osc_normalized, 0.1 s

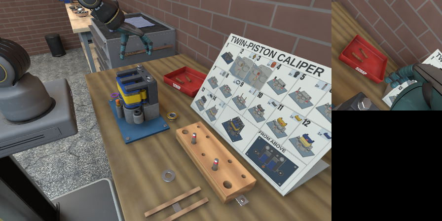R 427 -12 218, 0 0 -100, 100 -2 0, 81, tips 12 -10 104, 20 85 105, 5 88 105. Base. Camera 252 -620 457, 33 72 -62, 90 -44 -3

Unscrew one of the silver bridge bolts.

[0.006, 0.005, -0.019, 0.001, 0.001, -0.235, -0.45, 0.000, 0.024, -0.001, 0.000, -0.022, 0.000, 0.000, -0.018, 0.000, 0.000, 0.000, 0.000]
